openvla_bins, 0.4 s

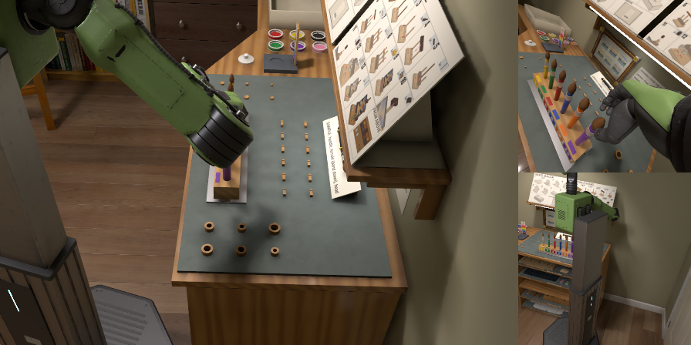R -86 -116 1405, -2 65 76, 86 -38 35, 37, tips 15 22 124, 24 73 126, 6 73 126, -10 42 60. Base. Camera 1972, 4 -71 -70

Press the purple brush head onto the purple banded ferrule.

115 103 127 131 94 92 158 128 120 129 128 137 128 128 137 128 128 127 131 128 128 128
